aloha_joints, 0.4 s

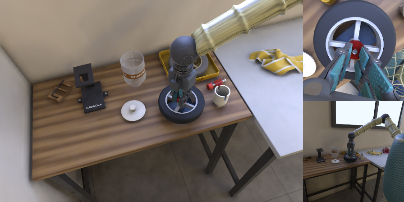R joints 138 40 36 117 117 60 137, 652 -216 899, 0 1 -100, -100 -10 0, 18. Torso joints 520. Camera 349 189 1612, 43 -37 -82, -71 -70 -6
[2.400, 0.697, 0.634, 2.043, 2.037, 1.048, 2.395, 0.16, 0.520]

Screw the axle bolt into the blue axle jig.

[2.352, 0.766, 0.716, 2.063, 1.970, 1.116, 1.747, 0.16, 0.520]
